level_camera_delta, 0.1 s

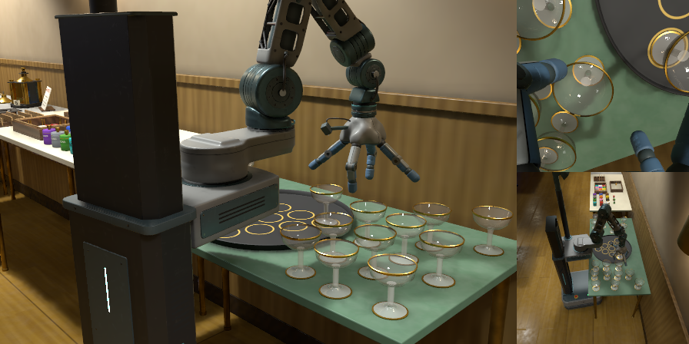R 249 369 1294, 0 100 1, 49 -1 87, 105, tips 0 -62 157, 130 0 132, 0 62 158, -130 0 132. Base. Camera 1227, 0 26 97, 100 2 0

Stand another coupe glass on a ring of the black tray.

R528502454499495500499t500500500i500500500m500500500r500500500 B500500500
